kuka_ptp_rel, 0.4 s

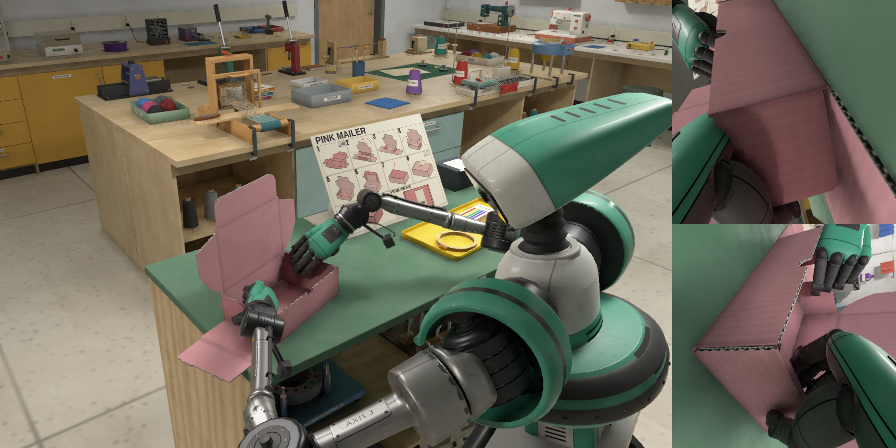R joints 64 43 -48 95 81 -58 -68, 620 -112 42, 57 6 -82, -4 100 4, 17, tips 15 33 122, 21 65 124, 4 65 124, -13 65 122, -28 67 109. L joints 66 56 -68 108 49 -19 -46, 626 107 38, 88 -3 -47, -1 100 -8, 0, tips 18 -37 108, 19 -51 107, 6 -45 63, -10 -43 56, -22 -42 50. Torso joints 194. Base. Camera -133 835 734, 52 -74 -43, -82 -58 0

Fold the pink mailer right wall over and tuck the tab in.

R: PTP_REL {A1 -5.04, A2 4.47, A3 -0.97, A4 6.89, A5 -8.20, A6 11.52, A7 -2.05}
R: GRIP(0.4)
R: SET_thumb({thumb_x 0.4, thumb_y 6.8, thumb_z -2.1})
R: SET_index({index_x -0.5, index_y -5.9, index_z -2.0})
R: SET_middle({middle_x 0.0, middle_y -3.5, middle_z -0.9})
R: SET_ring({ring_x 0.0, ring_y -2.3, ring_z 0.0})
R: SET_little({little_x -0.1, little_y -2.7, little_z 0.0})
L: PTP_REL {A1 -0.04, A2 -0.23, A3 -0.09, A4 -0.28, A5 0.00, A6 0.03, A7 -0.10}
L: GRIP(0.6)
